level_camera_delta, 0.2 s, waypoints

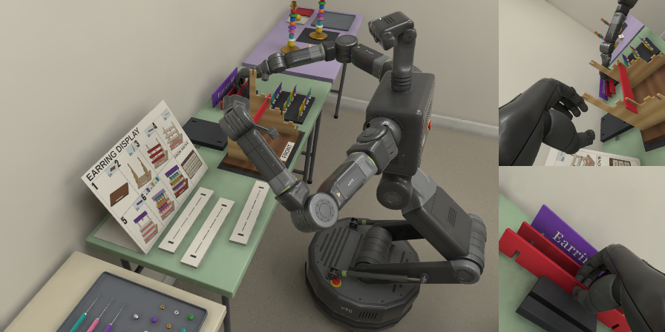R -34 936 1611, -29 95 11, -91 -31 27, 3, tips 16 40 123, 21 58 125, 4 58 124, -13 58 122, -28 58 109. L -41 684 997, -26 83 50, -22 45 -86, 30, tips 15 -24 125, 21 -69 125, 4 -69 125, -12 -69 121, -28 -72 109. Base. Camera 977, 0 66 75, 100 0 0

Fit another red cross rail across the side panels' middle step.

R499501501500500500497t500506499i500496499m500500500r500499500l501499500 L500500500t500500500i500500500m500500500r500500500l500500500 B500500500
